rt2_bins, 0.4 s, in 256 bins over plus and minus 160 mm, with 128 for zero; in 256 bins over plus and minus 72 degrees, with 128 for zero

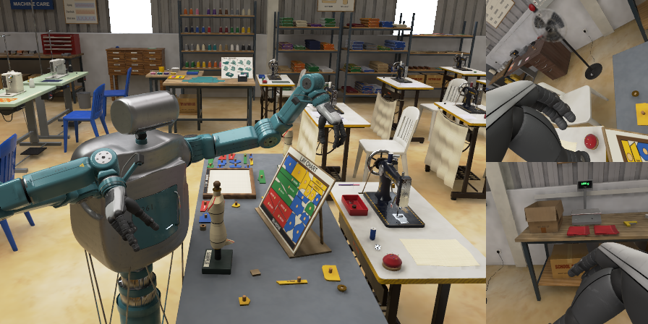R 487 -315 358, 65 30 -70, 44 -90 3, 63, tips 15 -6 125, 15 100 126, 6 44 74. L 546 465 419, 1 5 -100, -98 20 0, 42, tips 15 -18 125, 24 -75 126, 6 -75 125. Base. Camera 1222 -868 854, -59 74 -33, 78 63 1

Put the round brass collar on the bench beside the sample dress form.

0 128 128 128 128 128 128 88 128 128 128 128 128 128 128 128 128 128 128 128 128 128 128 143 128 128 128 128 128 128 128 128 128 160 91 128
